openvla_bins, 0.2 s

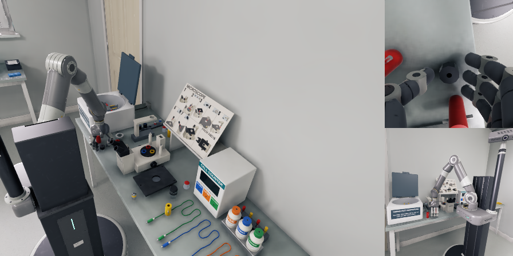R -606 114 1549, -12 82 55, -93 11 -36, 46, tips 0 -36 176, 30 33 178, 0 33 178, -30 33 178. Base. Camera 1844, 12 -82 -56

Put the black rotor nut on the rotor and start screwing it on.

128 132 130 129 127 128 59 128 134 128 128 122 128 128 122 128 128 123 128 128 128 128
